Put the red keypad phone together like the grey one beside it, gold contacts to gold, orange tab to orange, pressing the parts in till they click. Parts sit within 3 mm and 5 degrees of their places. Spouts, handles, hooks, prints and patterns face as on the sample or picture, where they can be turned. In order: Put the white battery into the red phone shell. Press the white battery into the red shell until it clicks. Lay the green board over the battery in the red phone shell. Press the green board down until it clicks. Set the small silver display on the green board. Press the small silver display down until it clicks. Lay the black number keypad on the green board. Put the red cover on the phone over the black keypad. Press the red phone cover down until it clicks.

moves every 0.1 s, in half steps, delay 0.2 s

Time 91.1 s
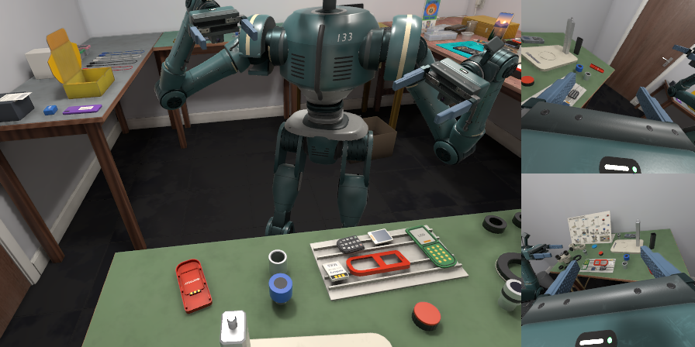C536 R481545433540523411409501459110e422596497 L576572401410519461457475586110e635631450

hold
B503502505
B509506516
B518512532
B526518548
B533524561
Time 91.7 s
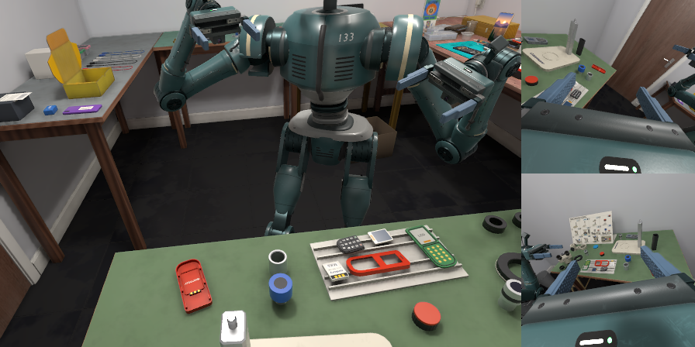C536 R484545429542523412410501457110e423596493 L579572399411519458454475585110e636631450

B537528569
B540530573
B540529573
B537527569
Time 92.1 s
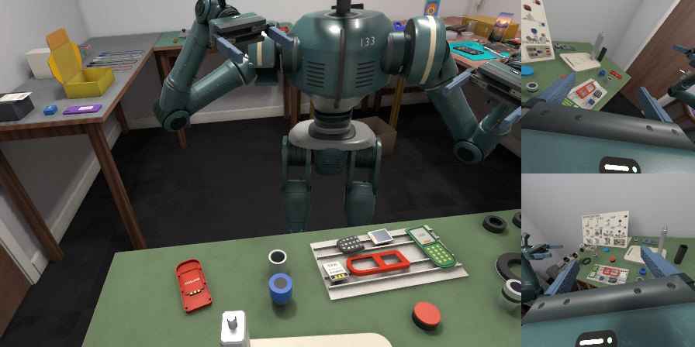C536 R505545402557523421419501441110e432596458 L604572390420520443440475576110e650631450

B532523561
B526519549
B518513533
B509506516
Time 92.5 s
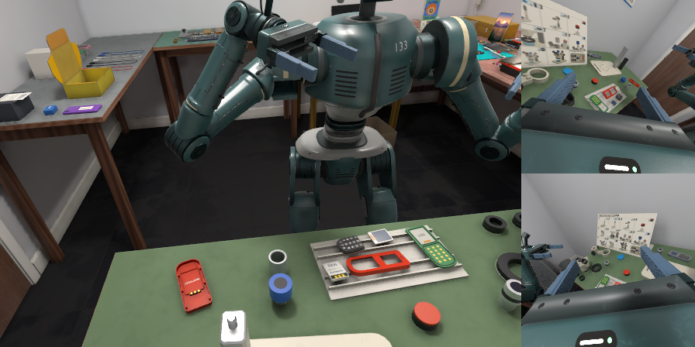C536 R532545378571523434432501427110e450596417 L632572384432519429426475563110e666631453

hold
hold
hold
hold
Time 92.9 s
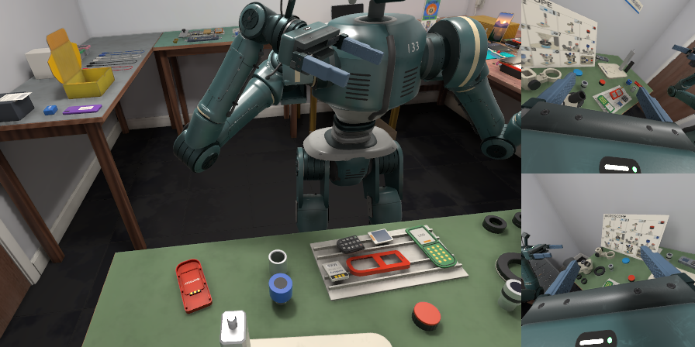C536 R539545373574523437435501424110e458596405 L638572384436519426424475560110e671631454

hold
hold
R495502482500502500460
R490506462501504502460
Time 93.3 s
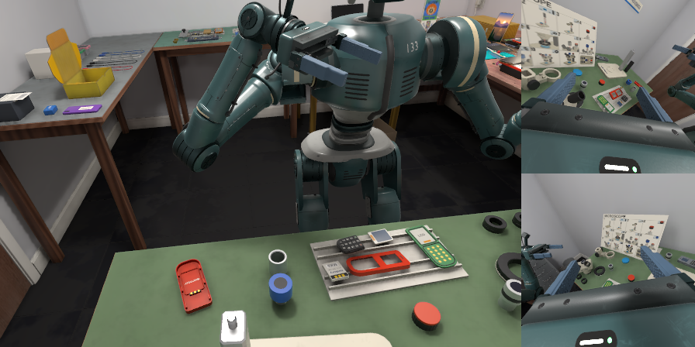C536 R538545374574523437435501424110e458596406 L638572384436519426424475560110e670631454

R484514431504512502460
R481524410505520502500
R485534396508528502500
R493540394509534504500
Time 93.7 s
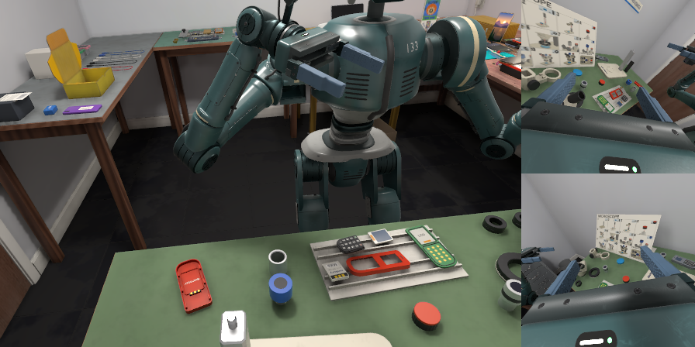C536 R536547363570525433431501428110e458597406 L638572384436519426424475560110e670631454

R506542402509538504460e535498464
R517544417511540503500e547502457
R526546441513540502500
R532546463513538502500
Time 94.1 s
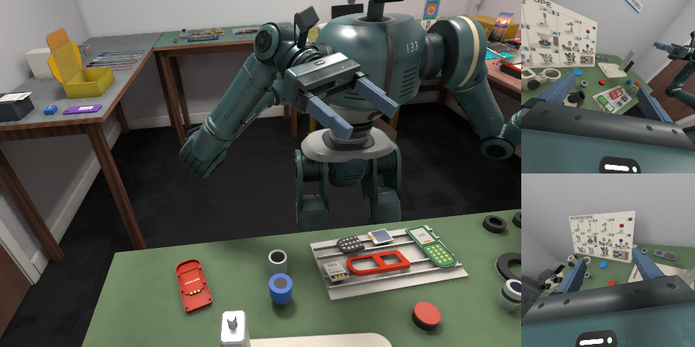C536 R536556343552532421416503446078e462598402 L638572384436520426424475560110e670631454

R534546483512538500500
R532546496512538500500e550492462
R527546508511538499500e537476468
R520544514512538498500e524462470
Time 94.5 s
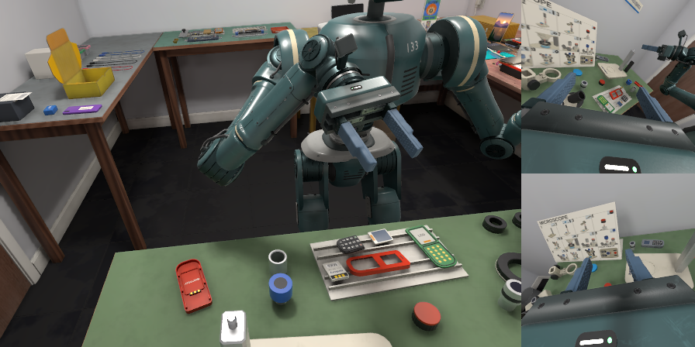C536 R542565336529539413404506471060e473598393 L638572384436520426424475560110e670631454

R511546519512538498500e522462474
R502548524512538498500e519466477
R495548528511536496500e515468482
R492544530510534494500e505436484
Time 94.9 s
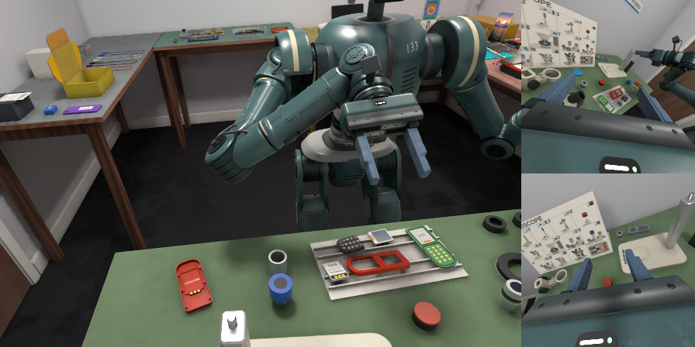C536 R546575339505546411400509499060e480592387 L638572384436519426424475560110e670631454

R486546531512536493500e485388486
R477548532512538493500e483366491 Le500500500
R470552533512538493500e492382498
R469552534511538491500e503410501
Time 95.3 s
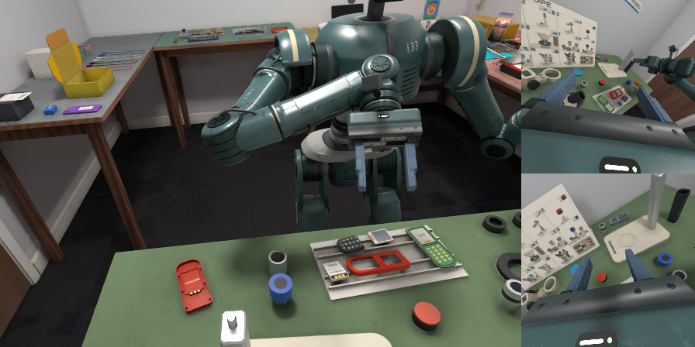C536 R543584345484552416404512525060e480578383 L638572384436519426424475560110e670631454

R468552532510538490500e510436501
R470552528510538490500e516454500
R474550519508538491500e519472496
R482552513508538491500e526484492
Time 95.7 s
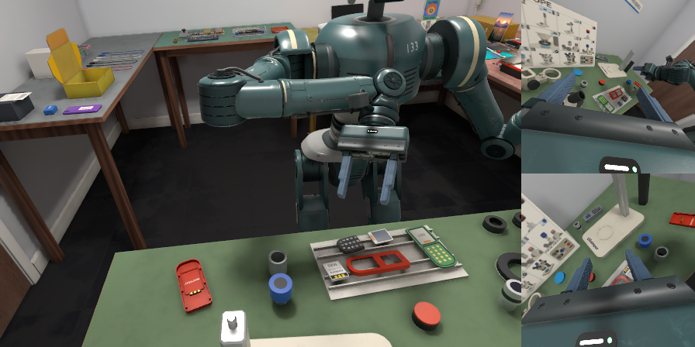C536 R536595352466559426415514551060e480558383 L638572384436519426424475560110e670631454

R489554504507538489500e527488491
R494554497505538488500e532488491
R496554493505538488500e532488491
R498554492505536488500e532490491
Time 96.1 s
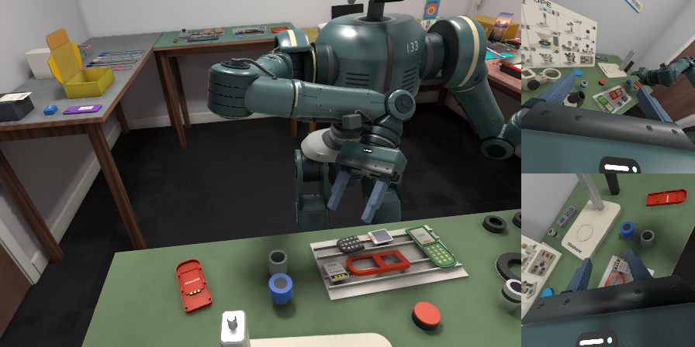C536 R533606354452565441433517572060e485554382 L638572384436519426424475560110e670631454

R498556492505536488500e532498491
R498560492503536489500e526516490
R498562492501534490500
R499558494501530490500
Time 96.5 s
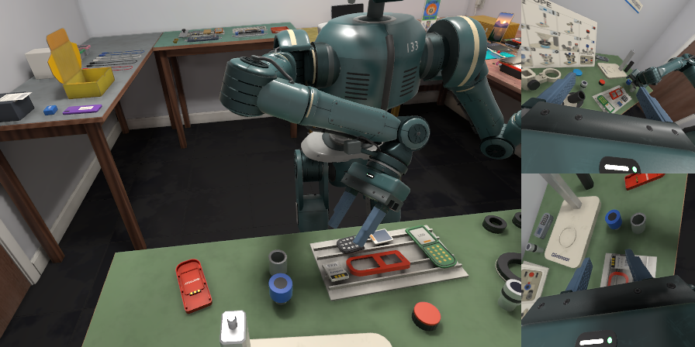C536 R532617352444571457456519588060e492552380 L638572384436519426424475560110e670631454

R498546497501520493500
R499532498500510496500
R500518500
hold
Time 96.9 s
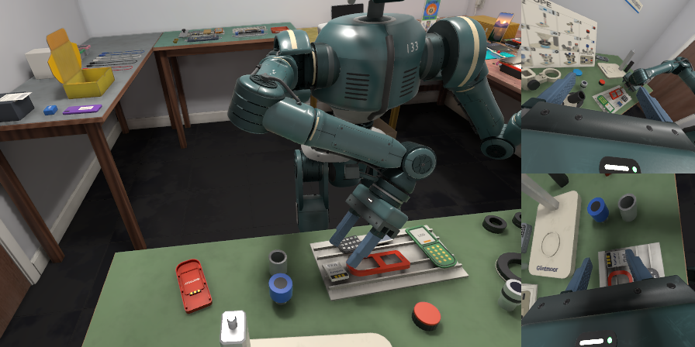C536 R532628351441574468474521594060e495559378 L638572384436520426424475560110e670631454

hold
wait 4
R491516500500504496500
R483530503499506494500
R480540502499506494500
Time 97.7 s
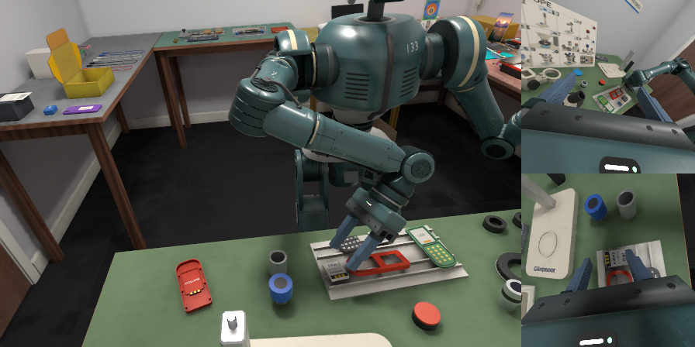C536 R532629351441574468475521594060e495560378 L638572384436519426424475560110e670631454

R485536502499504494500
R491532500
R497524499
R499514498
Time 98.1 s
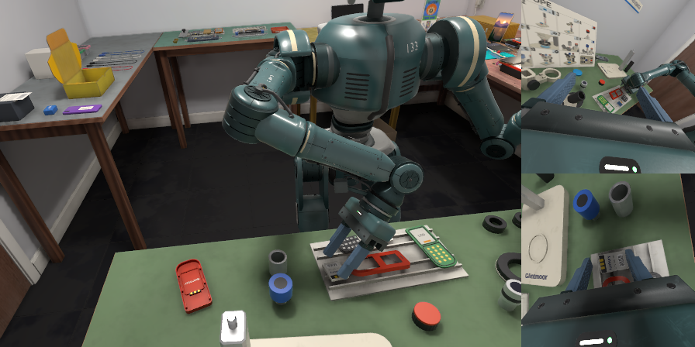C536 R528636352443576470479522595060e491564379 L638572384436519426424475560110e670631454

R500506500
hold
R500500500500500500487
hold
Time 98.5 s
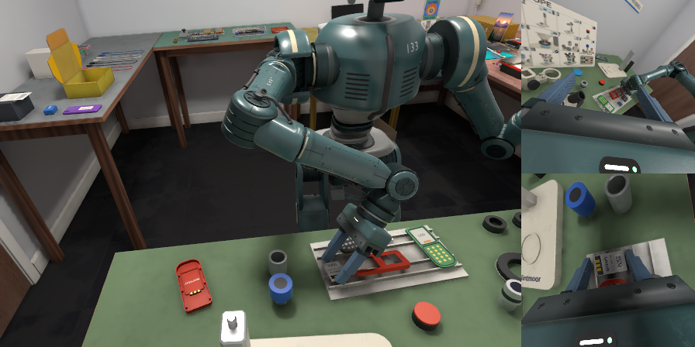C536 R528640351444577470480523595060e491566379 L638572384436519426424475560110e670631454

hold
hold
hold
hold
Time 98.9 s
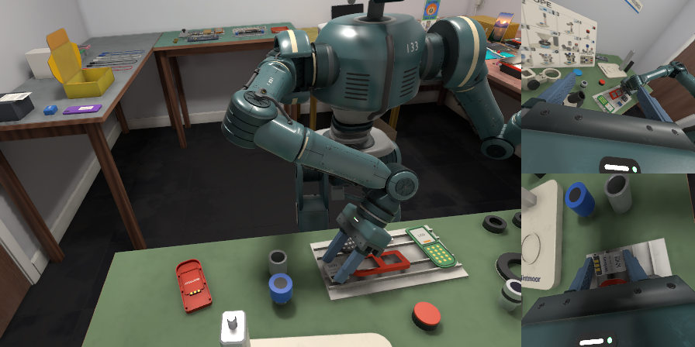C536 R528640351444577470480523595053e491566379 L638572384436519426424475560110e670631454

R500488500
R498474501
R494456501
R485446502502500499500
R462434498504498500500
R436430500505496502500e437452531
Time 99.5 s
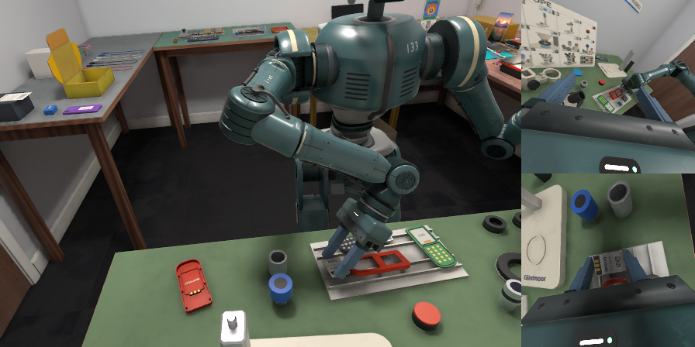C536 R527635352444577470480523595053e490563379 L638572384436519426424475560110e670631454

R415436500506494503500
R403452503508492502500
R393468501510492501500
R390480501511494503500
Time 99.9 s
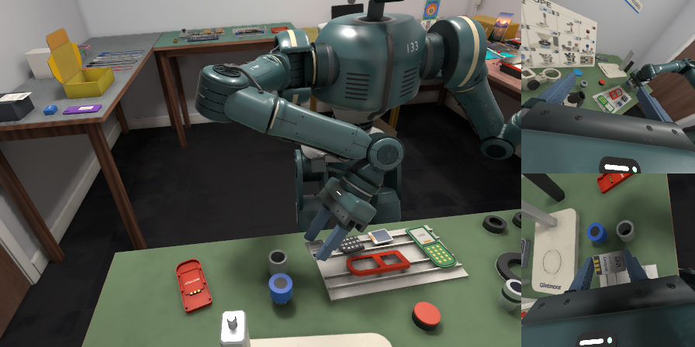C536 R516621351444578471477519595053e477555385 L638572384436519426424475560110e670631454

R390490501509494504500e421500568
R392500500509492504500e428502571
R393510501509492504500
R393520501508492502500
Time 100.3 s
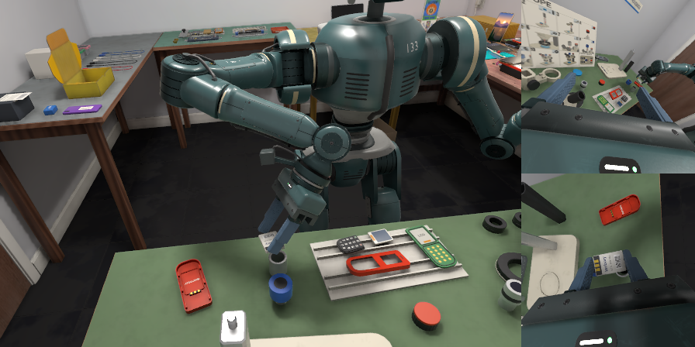C536 R493616352445579474472512595053e459553399 L638572384436519426424475560110e670631454

R394532500508492502500
R400544502508492502500
R413560501506494503500
R431568500505496504500
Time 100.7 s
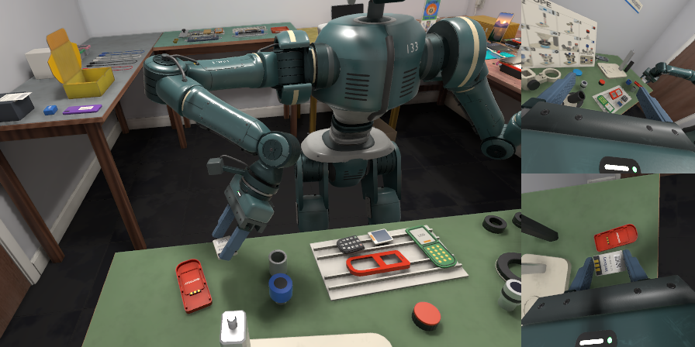C536 R471620352445580476466505594053e446558413 L638572384436519426424475560110e671631454

R456566500504496502500
R479554500
R493536499
R498520501
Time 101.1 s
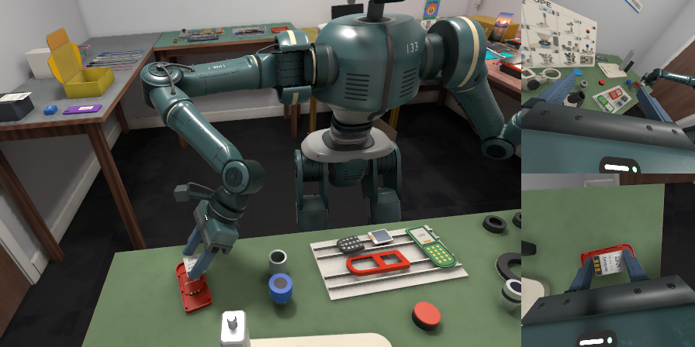C536 R456633352444580477463500593053e442563419 L638572384436519426424475560110e671631454

hold
hold
hold
hold
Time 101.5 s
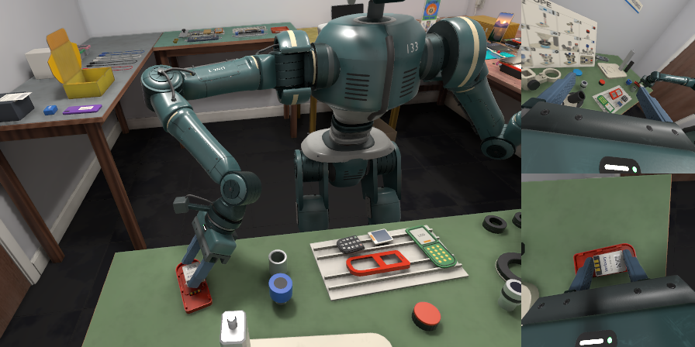C536 R455639352444580477462500593053e443565419 L638572384436519426424475560110e671631454

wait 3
R499502498
R495504496
R493506495
R494508497
R496508498
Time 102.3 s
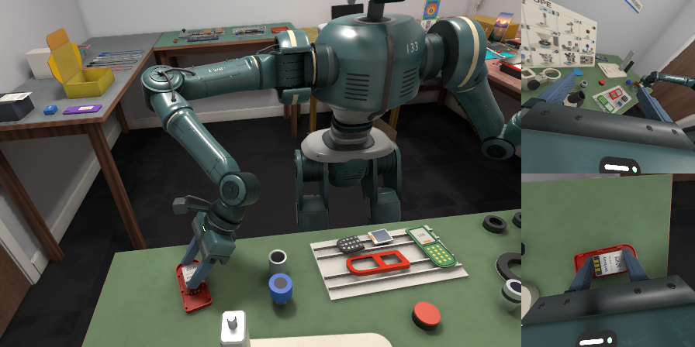C536 R455639352444580477462500593053e443565418 L638572384436519426424475560110e671631454

R499506498
R499504498
R500506500501500502500
R500506500
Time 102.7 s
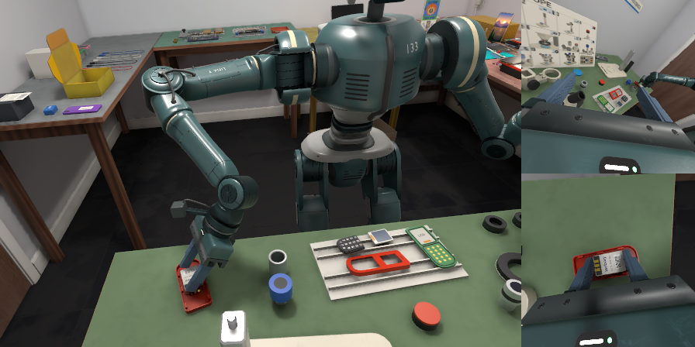C536 R454641351445580477462500593053e443565418 L638572384436519426424475560110e671631454

R500506500
R500506500
R500500500
hold
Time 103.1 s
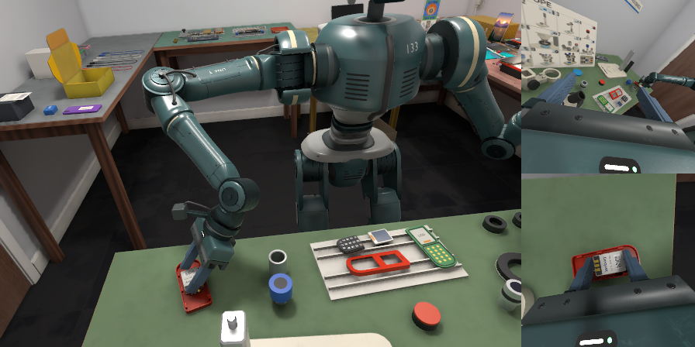C536 R454642351444580477462500593053e443565417 L638572384436519426424475560110e671631454

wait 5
R499500503
R499498503500500500510
R500498500500500500506
hold
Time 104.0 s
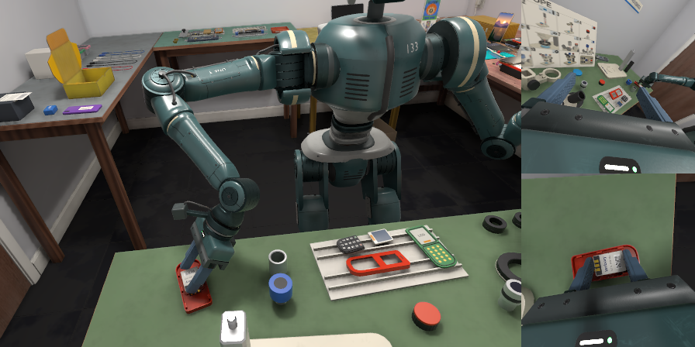C536 R454642351444580477462500593053e443565417 L638572384436519426424475560110e671631454

hold
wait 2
R499496503
R499492503500500500464
R499492503
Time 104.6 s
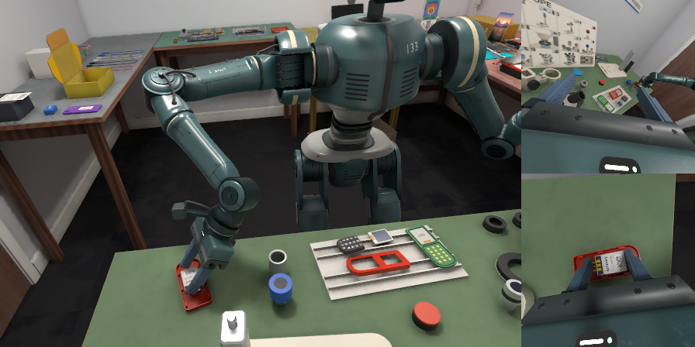C536 R454641351444580477462500593059e443565417 L638572384436519426424475560110e671631454

hold
hold
hold
hold
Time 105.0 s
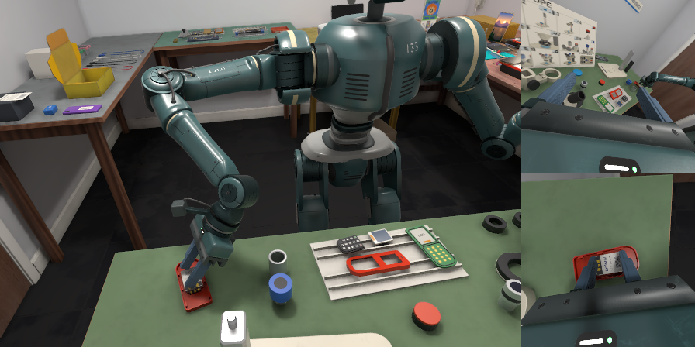C536 R454640352444580477462500593035e443565418 L638572384436519426424475560110e671631454

hold
R500502500
R500504500
R500508500
R500510500
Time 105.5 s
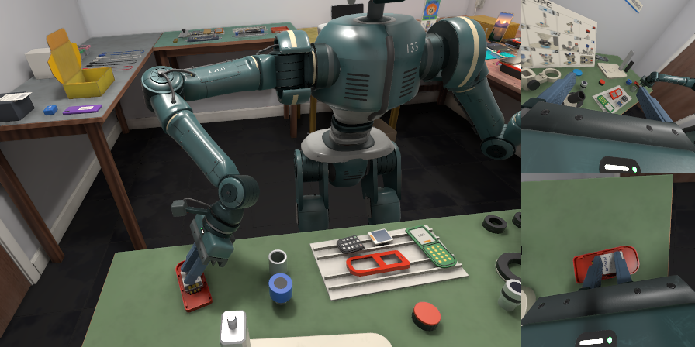C536 R454640352444580477462500593023e443565418 L638572384436519426424475560110e671631454

R500510500
R500514500
R498518501
R498522501
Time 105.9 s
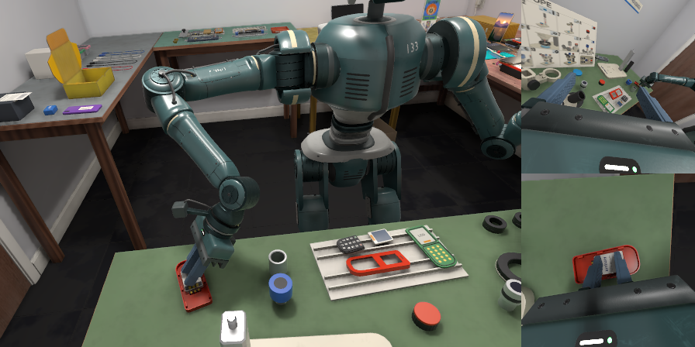C536 R454641351444579477462500593023e443565418 L638572384436519426424475560110e671631454

R498524501
R498528501
R498530501
R498534501
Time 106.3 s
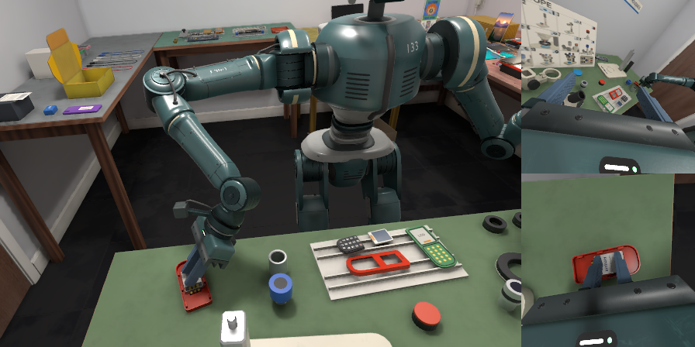C536 R454641351443579477462500593023e443566417 L638572385436519426424475560110e670631454

hold
hold
hold
R498516501
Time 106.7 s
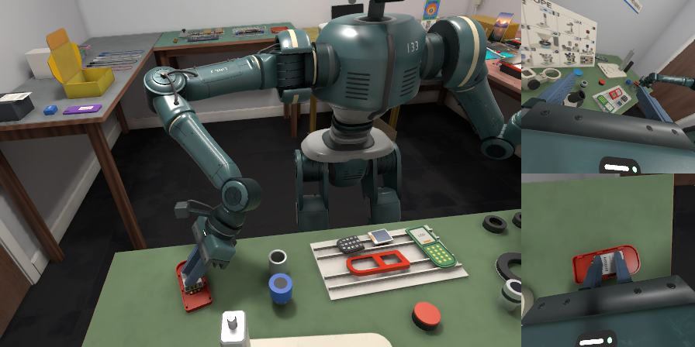C536 R454641351442578477462500593023e444566417 L638572385436519426424475560110e670631454

R498500501
R498486501
R499474503501498497537
R508462502499490498500
R519458501499482498500
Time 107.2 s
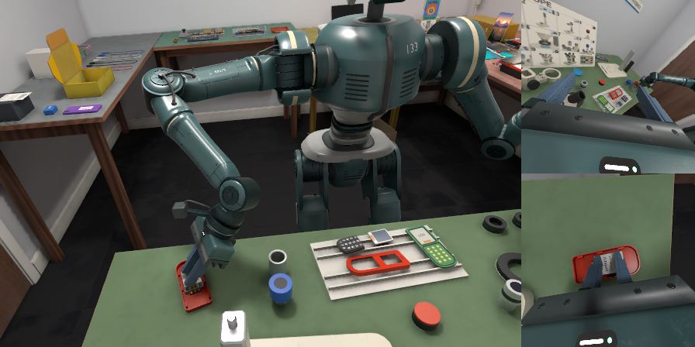C536 R454640351443579478462499593023e443566418 L638572384436520426424475560110e671631454

R528460500500472500500
R537468500500464500500
R539476501500460500500
R542480501500460500500
